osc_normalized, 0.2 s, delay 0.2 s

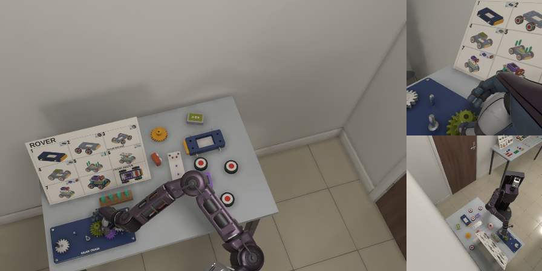R 620 0 67, 30 49 -82, 88 -46 5, 32, tips 12 16 105, 20 60 106, 5 60 105, -8 36 48, -18 34 44. Base. Camera 32 224 1646, 26 -43 -87, -84 -55 2

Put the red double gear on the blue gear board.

[-0.143, -0.250, 0.055, 0.024, -0.005, -0.016, -0.24, 0.000, 0.000, 0.000, 0.000, 0.000, 0.000, 0.000, 0.000, 0.000, 0.000, -0.008, 0.010, 0.000, 0.000, 0.000, 0.000, 0.000, 0.000]
